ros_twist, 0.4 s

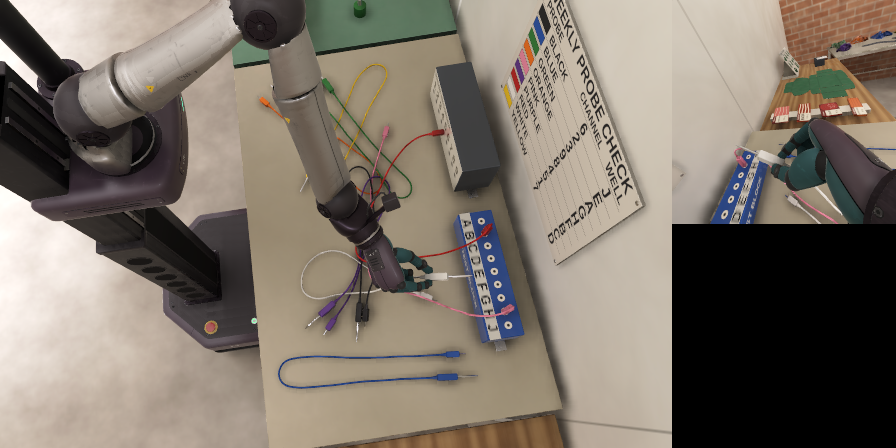R 575 -292 217, 76 -13 -64, -16 -99 1, 2, tips 18 34 125, 16 57 126, 7 45 62, -10 43 56, -22 42 51. Base. Camera 422 -490 1168, 0 33 -94, 99 -14 -5

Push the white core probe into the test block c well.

twist: {linear: {x: 0.075, y: 0.040, z: 0.042}, angular: {x: -0.08, y: 0.88, z: 0.86}}
gripper: {position: 0.000}
thumb: {thumb_x: -0.003, thumb_y: 0.002, thumb_z: 0.002}
index: {index_x: -0.002, index_y: 0.004, index_z: 0.002}
middle: {middle_x: 0.000, middle_y: 0.000, middle_z: 0.000}
ring: {ring_x: 0.000, ring_y: 0.000, ring_z: 0.000}
little: {little_x: 0.000, little_y: 0.000, little_z: 0.000}
cmd_vel: {linear: {x: 0.000, y: 0.000}, angular: {z: 0.000}}
